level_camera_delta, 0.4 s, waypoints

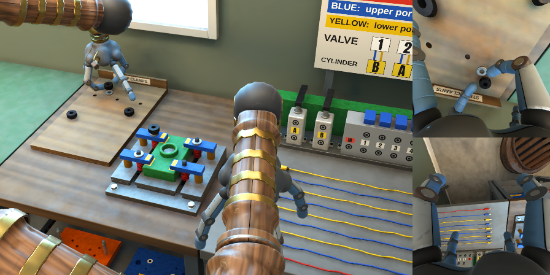R 71 729 660, 0 100 0, -34 0 94, 195, tips 0 -110 179, 109 0 179, 0 109 179, -109 0 179. L -372 903 1491, 1 100 0, -73 1 -68, 38, tips 0 29 163, 146 0 158, 0 -29 163, -145 0 158. Base. Camera 952, -2 61 79, 100 3 0

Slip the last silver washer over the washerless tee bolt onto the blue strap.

R500500500500500500500 L498530499500499501499i500500500m500500500r501500500 B500500500
